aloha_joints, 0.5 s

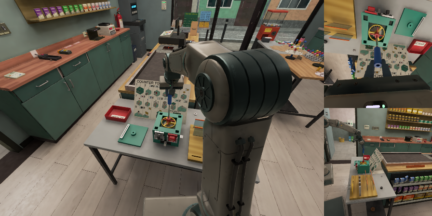R joints -24 12 -14 101 -1 47 10, 584 91 326, 36 1 -93, -1 100 0, 19. Torso joints 519. Base. Head -1 41. Camera 8 148 735, 75 -2 -66, -3 -100 0
[-0.417, 0.207, -0.252, 1.756, -0.011, 0.816, 0.172, 0.18, 0.519, 0.000, 0.000, 0.000, -0.025, 0.724]

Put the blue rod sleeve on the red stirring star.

[-0.419, 0.209, -0.252, 1.796, -0.018, 0.757, 0.178, 0.00, 0.519, 0.000, 0.000, 0.000, -0.028, 0.725]
